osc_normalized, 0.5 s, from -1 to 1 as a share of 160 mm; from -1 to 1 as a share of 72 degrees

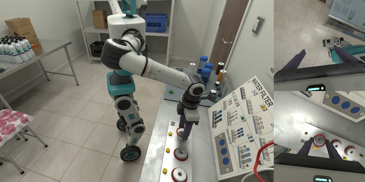R 203 -597 77, 0 0 -100, -25 -97 0, 59. L 223 298 377, 0 0 -100, 0 -100 0, 128. Base. Camera -80 -976 633, 15 79 -59, 98 -20 -3

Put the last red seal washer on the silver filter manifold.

[-0.006, -0.017, -0.033, 0.000, 0.000, 0.000, 0.23, 0.000, 0.000, 0.000, 0.000, 0.000, 0.000, -1.00, 0.000, 0.000, 0.000]
